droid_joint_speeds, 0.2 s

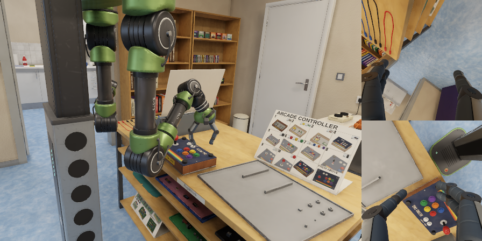R joints -26 -9 138 -32 -101 -138, 382 -136 992, 0 1 -100, -87 49 0, 59, tips 0 -39 145, 12 37 146, -12 38 147. L joints 69 -9 126 -30 -114 -46, 165 595 941, 16 53 -83, -85 -36 -39, 126, tips 0 75 145, 12 -74 147, -12 -74 147. Torso joints 665. Base. Camera -236 -837 1366, 55 78 -29, 82 -57 4

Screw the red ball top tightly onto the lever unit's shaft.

[0.05, -0.02, 0.03, 0.03, 0.01, -0.05, 0.52, 0.000, 0.000, 0.000, 0.000, 0.000, 0.000, 0.000, 0.000, 0.000, 0.00, 0.00, 0.00, 0.00, 0.00, 0.00, 0.00, 0.000, 0.000, 0.000, 0.000, 0.000, 0.000, 0.000, 0.000, 0.000, 0.000, 0.000, 0.000, 0.00]
